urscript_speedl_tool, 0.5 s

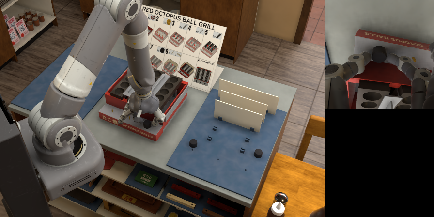R -73 1229 1121, 3 99 14, -95 -2 32, 32, tips 0 -30 175, 30 101 173, 0 26 177, -30 100 173. Base. Camera 2146, -1 72 70, 100 1 0

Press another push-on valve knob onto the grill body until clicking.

speedl(in_tool([-0.014, -0.108, -0.120, 0.08, 0.02, 0.49]), a=5)
rq_move(187)
set_thumb([0.000, -0.006, 0.000])
set_index([0.000, 0.026, -0.019])
set_middle([0.000, 0.003, 0.001])
set_ring([0.000, 0.028, -0.021])
set_base([0.000, 0.000, 0.000])
